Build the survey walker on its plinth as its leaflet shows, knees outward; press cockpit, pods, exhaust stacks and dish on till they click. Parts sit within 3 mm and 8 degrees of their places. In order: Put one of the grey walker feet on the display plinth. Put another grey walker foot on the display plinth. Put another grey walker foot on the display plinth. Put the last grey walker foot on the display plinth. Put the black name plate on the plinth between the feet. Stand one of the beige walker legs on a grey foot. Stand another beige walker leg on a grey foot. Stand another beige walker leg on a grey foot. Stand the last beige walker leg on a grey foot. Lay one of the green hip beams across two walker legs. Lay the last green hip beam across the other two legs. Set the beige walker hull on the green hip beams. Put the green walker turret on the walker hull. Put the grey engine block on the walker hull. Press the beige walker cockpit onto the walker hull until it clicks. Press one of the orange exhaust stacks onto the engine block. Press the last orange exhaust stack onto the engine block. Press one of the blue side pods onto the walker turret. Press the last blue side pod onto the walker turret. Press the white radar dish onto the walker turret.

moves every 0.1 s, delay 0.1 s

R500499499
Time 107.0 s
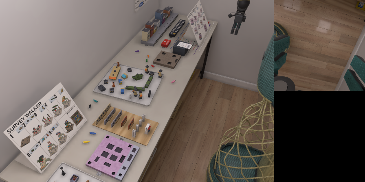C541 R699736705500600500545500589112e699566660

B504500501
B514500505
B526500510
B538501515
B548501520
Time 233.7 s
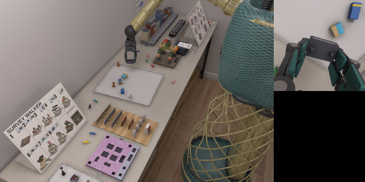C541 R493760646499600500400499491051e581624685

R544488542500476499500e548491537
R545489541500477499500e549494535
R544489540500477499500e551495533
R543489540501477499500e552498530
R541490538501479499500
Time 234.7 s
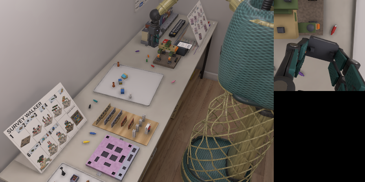C541 R535750684499600500434499425051e629621712

R522496521500488499500
R520499518500490499500
R516502515501491500500
R512505511501493500500
R508506506500496500500
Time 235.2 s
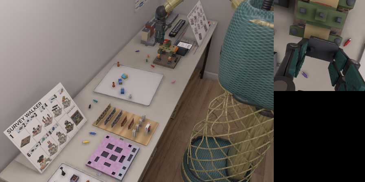C541 R547749695499600500452500412051e645625717

R503506503
R501504501
R500501499
hold
hold
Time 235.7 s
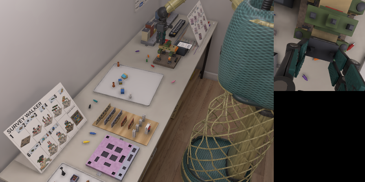C541 R549752697499600500455500411051e647626718

hold
hold
hold
R500500498
hold
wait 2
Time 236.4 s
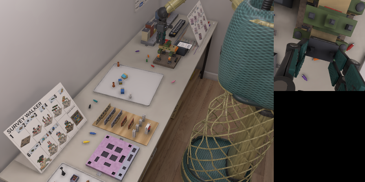C541 R549752697499600500455500411051e647626718

R500500499500499499500
R499501499
R499503499
R500506499
R501508499
R500508499e498505501
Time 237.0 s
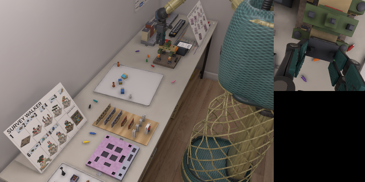C541 R549753697500600500456500410051e645626717

hold
R500501499
hold
hold
R500501500500500500510
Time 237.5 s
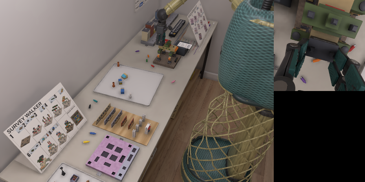C541 R549755697500600500456500410051e644627718

hold
hold
R500500499
R500494499
R500483499
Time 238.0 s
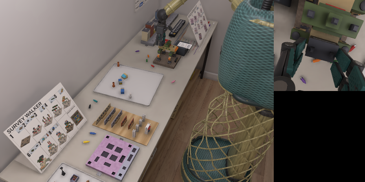C541 R549755697500600500456500410062e645627718

R494474493500506500500
R483472482500515500500e488485494
R472482472500524499497e468484489
R464500466500531499500e450488484
R462512464500532500500e446493482
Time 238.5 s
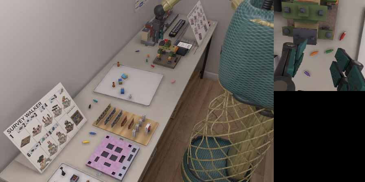C541 R540745688500600500433500425059e639621715

R466517467500529501500e450498482
R468518468500529501500e450501480
R465521466500532501500e448504477
R461523463500534501497e444507472
R460524462500535500500e445508469
